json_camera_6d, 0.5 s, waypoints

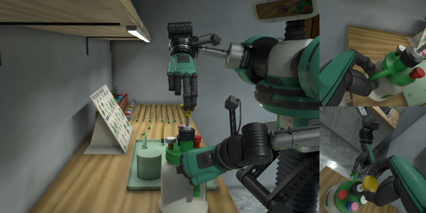R 76 -7 777, 0 98 21, 2 21 -98, 33, tips 15 24 124, 24 71 125, 7 72 125, -10 43 56, -22 41 51. L 91 152 729, 7 41 91, 99 -15 -1, 11, tips 14 -34 124, 22 -61 125, 6 -60 124, -10 -42 57, -22 -42 51. Base. Camera 474, 1 -98 -20
{"right": {"position": [0.076, -0.007, 0.777], "rotation": [1.000, -0.004, 0.024, 0.024, 0.206, -0.978], "gripper": 0.033, "thumb": [0.015, 0.024, 0.124], "index": [0.024, 0.071, 0.125], "middle": [0.007, 0.072, 0.125], "ring": [-0.010, 0.043, 0.056], "little": [-0.022, 0.041, 0.051]}, "left": {"position": [0.091, 0.152, 0.729], "rotation": [-0.134, -0.900, 0.414, 0.988, -0.153, -0.013], "gripper": 0.011, "thumb": [0.014, -0.034, 0.124], "index": [0.022, -0.061, 0.125], "middle": [0.006, -0.060, 0.124], "ring": [-0.010, -0.042, 0.057], "little": [-0.022, -0.042, 0.051]}, "base": [0.000, 0.000, 0.000]}

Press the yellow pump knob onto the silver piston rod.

{"right": {"position": [0.076, -0.005, 0.777], "rotation": [1.000, -0.003, 0.024, 0.024, 0.206, -0.978], "gripper": 0.017, "thumb": [0.018, 0.055, 0.112], "index": [0.022, 0.055, 0.120], "middle": [0.006, 0.056, 0.120], "ring": [-0.010, 0.043, 0.057], "little": [-0.021, 0.041, 0.052]}, "left": {"position": [0.091, 0.152, 0.729], "rotation": [-0.135, -0.900, 0.415, 0.988, -0.154, -0.013], "gripper": 0.000, "thumb": [0.019, -0.065, 0.109], "index": [0.020, -0.043, 0.118], "middle": [0.005, -0.046, 0.117], "ring": [-0.010, -0.042, 0.056], "little": [-0.021, -0.041, 0.052]}, "base": [0.000, 0.000, 0.000]}
